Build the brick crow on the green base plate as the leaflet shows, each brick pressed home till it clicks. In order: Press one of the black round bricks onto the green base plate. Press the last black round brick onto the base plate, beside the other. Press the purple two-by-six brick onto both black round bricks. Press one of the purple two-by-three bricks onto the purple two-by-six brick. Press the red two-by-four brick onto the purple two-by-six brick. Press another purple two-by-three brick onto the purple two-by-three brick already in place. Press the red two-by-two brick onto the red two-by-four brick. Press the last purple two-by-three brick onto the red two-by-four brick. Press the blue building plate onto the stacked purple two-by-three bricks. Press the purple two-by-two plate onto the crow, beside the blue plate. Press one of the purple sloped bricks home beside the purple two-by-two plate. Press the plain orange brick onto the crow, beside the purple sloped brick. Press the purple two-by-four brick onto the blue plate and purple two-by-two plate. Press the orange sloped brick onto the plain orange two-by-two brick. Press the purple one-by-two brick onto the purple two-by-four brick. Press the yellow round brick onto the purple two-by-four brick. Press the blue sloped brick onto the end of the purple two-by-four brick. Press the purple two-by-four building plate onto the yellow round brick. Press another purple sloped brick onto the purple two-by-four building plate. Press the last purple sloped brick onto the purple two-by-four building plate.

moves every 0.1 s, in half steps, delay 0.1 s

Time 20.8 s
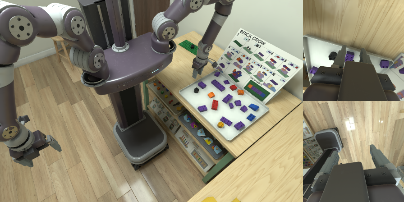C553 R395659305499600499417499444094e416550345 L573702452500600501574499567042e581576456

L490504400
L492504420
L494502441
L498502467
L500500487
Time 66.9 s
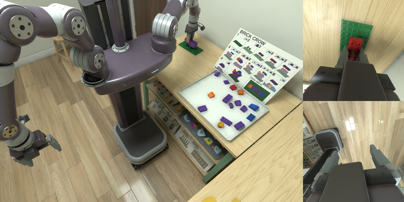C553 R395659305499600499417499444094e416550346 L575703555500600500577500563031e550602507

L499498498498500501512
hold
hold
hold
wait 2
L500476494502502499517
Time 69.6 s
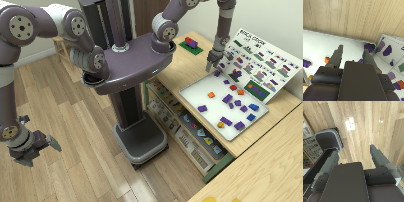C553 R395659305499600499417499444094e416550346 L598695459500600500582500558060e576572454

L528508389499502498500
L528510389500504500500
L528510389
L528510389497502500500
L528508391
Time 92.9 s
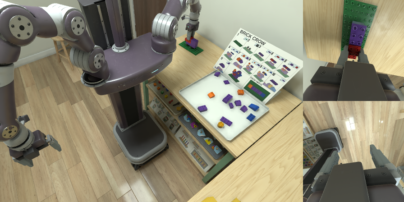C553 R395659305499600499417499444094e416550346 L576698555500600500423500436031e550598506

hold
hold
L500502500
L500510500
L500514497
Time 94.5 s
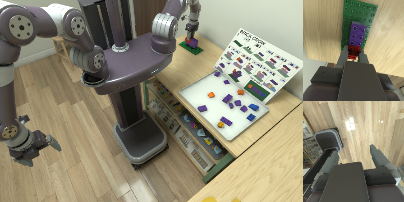C553 R395659305499600499417499444094e416550346 L575698555500600501423500436036e550598506

L500498500500500500500
hold
hold
hold
L500474494
L502454487500498500500
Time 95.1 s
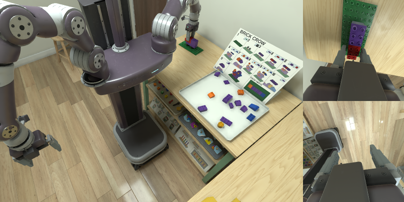C553 R395659305499600499417499444094e416550346 L575699555500600500423500437043e550599506

L505452456500492500500
L506466421500484500500
L508476398500480500500
L510486389498478501500
L510494383498476501500
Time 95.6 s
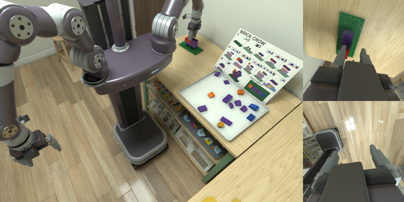C553 R395659305499600499417499444094e416550346 L577689541500600501429501429043e552582500

Re500502500 L509498382497476500500e523452454
L507502383497476500500
L506504384497476500500
L504508383498476501500
L504508383498476501500
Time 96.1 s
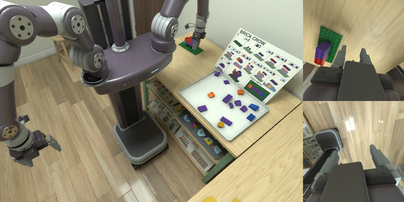C553 R395659305499600499417499444094e416550346 L579689511500600501446501416043e557570487

L503510381497476500500
L502510382497476500500
L500510384497476500500
L501510385498476501500
L501510385500476500500
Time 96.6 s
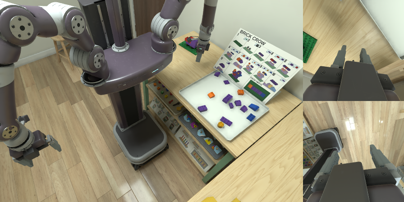C553 R395659305499600499417499444094e416550346 L579692481500600500466500406043e565567471

L500512384499478498500
Re500498500 L497514384499478498500e516510412
Re497500497 L496514385498476501500e504514404
L500512387498476501500
L503510387497476500500
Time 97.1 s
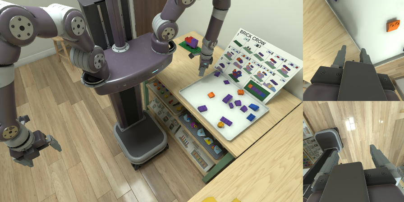C553 R395659305499600499417499444094e416550346 L578696450500600501486501401043e572569449

L500512387497476500500
L500514387497476500500
L499516385497478500500
L497516386497478500500
L497516389497478500500
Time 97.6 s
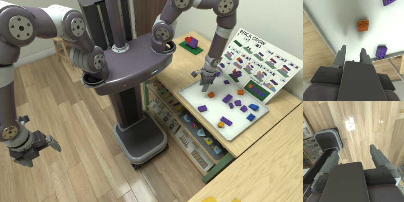C553 R395659305499600499417499444094e416550346 L577700421500600501508501400043e570573422

L496516395497478500500
L497512413497482500500
L499508435497486500500
L500504463
L503500485
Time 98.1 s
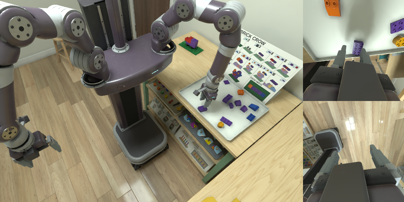C553 R395659305499600500417499444094e416550346 L575704396500600502525502403043e569577400

hold
L503498500497500500500
hold
hold
L502512499500498500500
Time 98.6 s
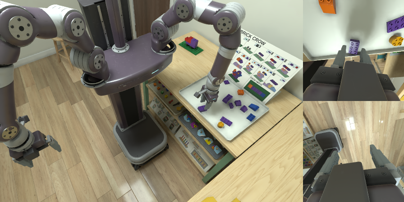C553 R395659305499600500417499444094e416550346 L576704394500600500526500403043e569578400

L503528497
L502534499
L503532500
L501526502
L498518501
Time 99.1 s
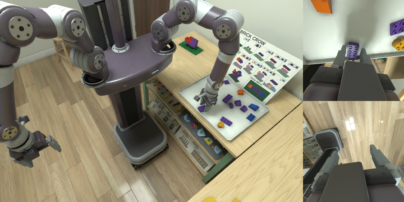C553 R395659305499600500417499444094e416550346 L576711394500600500527501404043e570584399

L498508501
hold
hold
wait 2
L500500503
L500500506
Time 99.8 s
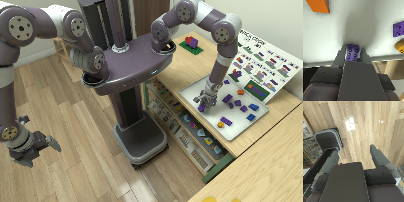C553 R395659305499600500417499444094e416550346 L576713394500600500527500404043e569587399

hold
hold
hold
L500498500500500500460
L500498500500500500460
L500500503500500500465
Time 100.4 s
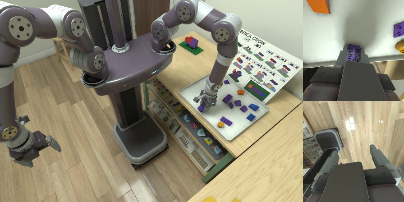C553 R395659305499600500417499444094e416550346 L576713394500600500527500404031e569587399

L500500503
hold
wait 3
L500476503
L499454508
L500446534494506502500
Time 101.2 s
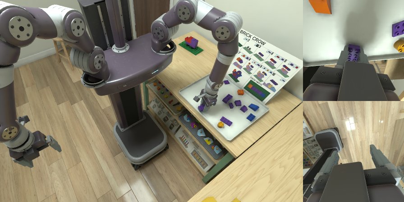C553 R395659305499600500417499444094e416550346 L576712394500600500527500404031e569585399

L501452565490514506500
L500464589487518509500
L499474603484520512500
L499480609485522510500
L499482609490522506500
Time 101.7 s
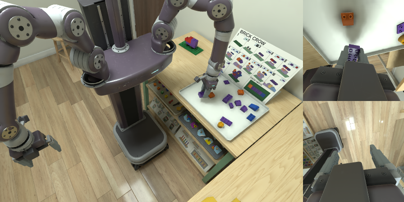C553 R395659305499600500417499444094e416550346 L577700414493599488513489402031e566576422

L500482611496522501500
L500482611499522498500
L500484611500522497500
L499486612502522499500
L500486613502522499500
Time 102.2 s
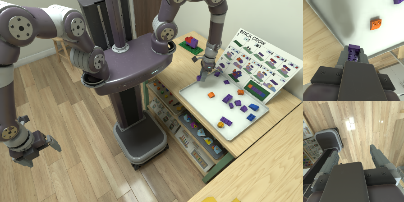C553 R395659305499600500417499444094e416550345 L578695440491598484496484401031e564573446

L499486615500522497500
L497486613500522497500
L496486612502524499500
L497486613502524499500
L497488613500522497500
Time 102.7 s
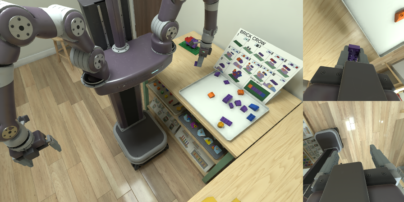C553 R395659305499600500417499444094e416550345 L578691472490598485473483405031e560572464

L494488613500522497500
L493488612500522497500
L493490612500522497500
L494490613500522497500
L493490614502522496500
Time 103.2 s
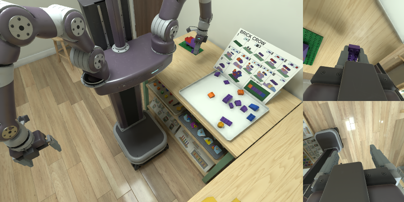C553 R395659305499600500417499444094e416550345 L577688501490598485455482413031e555575480

L493490614505524493500
L492494613508524493500
L490498614508522493500
L490502614508522493500
L489506613508522493500e485544553
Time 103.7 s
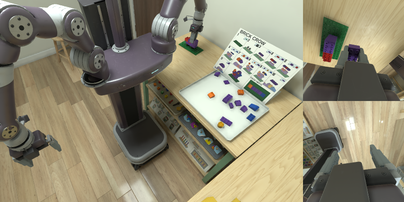C553 R395659305499600500417499444094e416550345 L575687531493599489437487423031e551582493

Re500496500 L487508611508522493500e489542557
Re501500502 L488510605508522493500e488542553
L490510583510518494500e489540539
L493508559510512494500e490532522
L496506532509506495500e491514508
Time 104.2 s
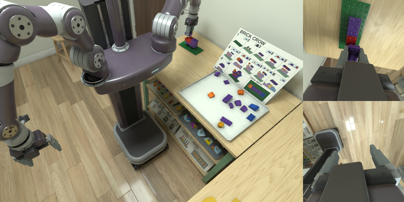C553 R395659306499600499417499444094e416550345 L572689555497600495425494435031e548594506

L500502513509502495500
hold
hold
L500500497
hold
hold
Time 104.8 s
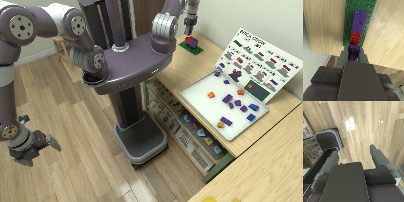C553 R395659305499600499417499444094e416550346 L572690560500600500423500436031e547595507

hold
L500498494
hold
hold
hold
L499506498
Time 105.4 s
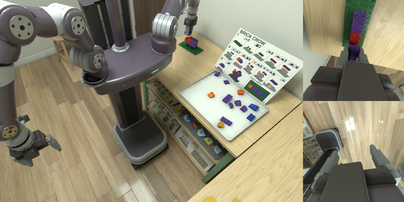C553 R395659305499600499417499444094e416550346 L572690560500600500423500436031e547595507

L499514498
L499520498
L500522497
L500520497
L502516496
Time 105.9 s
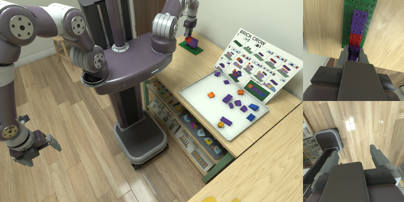C553 R395659305499600499417499444094e416550346 L572695559500600500423500436031e547598508

L502510496
L502508496
L500506497
hold
hold
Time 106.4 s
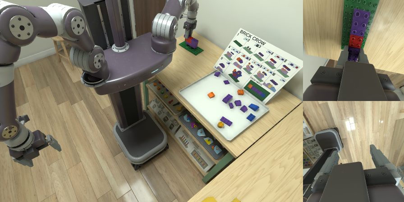C553 R395659305499600499417499444094e416550346 L572697559500600500423500436031e548600508

L500500500
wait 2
L502502499
L502506499
L502510499
L502514499
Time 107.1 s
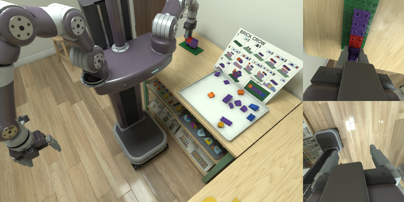C553 R395659305499600499417499444094e416550346 L572697559500600500423500436031e548601508

L502518499
hold
L500514497
hold
hold
L500506497
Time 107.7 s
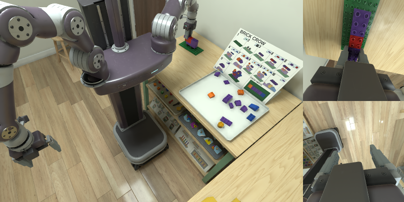C553 R395659305499600500417499444094e416550346 L572698559500600500423500436031e548602508

L500500497
L500498497
hold
hold
L500498497500500500512
hold
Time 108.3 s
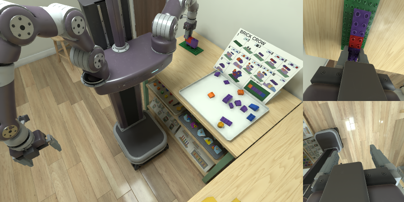C553 R395659305499600499417499444094e416550346 L572698559500600500423500436031e548601508

hold
hold
hold
hold
L502476496500500500517
L505456488
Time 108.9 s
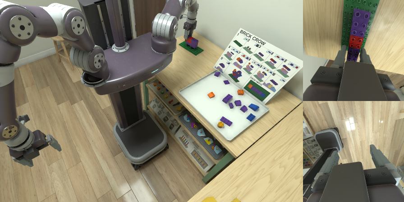C553 R395659305499600499417499444094e416550346 L572698559500600500423500436043e548601508

L516454460
L527468427499500498500
L535478406
L540486397497500500500
L543492394496500498500
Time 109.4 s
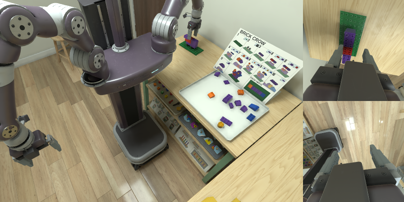C553 R395659305499600499417499444094e416550346 L578689544501600500423501436060e551586501

L544496391
L542500393496500498500
L542502393
L542504393496498498500
L542506393
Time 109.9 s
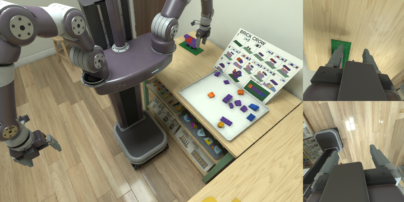C553 R395659305499600499417499444094e416550346 L589689516502600498423500436060e559576488

L543506394496500498500
L543506394
L542506393497500497500
L542506393497500497500
L541506394496500498500
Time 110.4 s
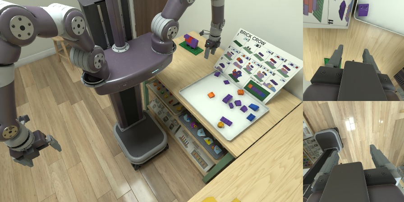C553 R395659305499600499417499444094e416550346 L600691488503600497423501436060e568573473

L542506395496500498500
L545508396
L543510394497500497500
L543512394
L543512394495498497500
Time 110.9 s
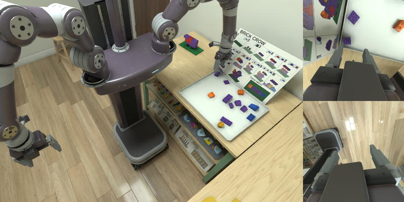C553 R395659305499600499417499444094e416550346 L611693460504600496423500436060e576574456

L545512396
L542512395
L543512394497500497500
L543512394496500495500
L543512394
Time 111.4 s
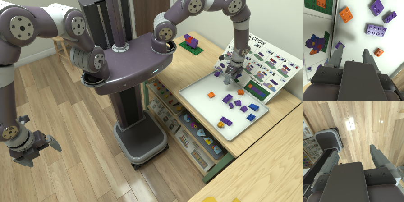C553 R395659305499600500417499444094e416550346 L621696435505600494424500435060e583579438

L543512394496500498500
L542512395496500498500
L542512395496500495500
L542512395
L543512397
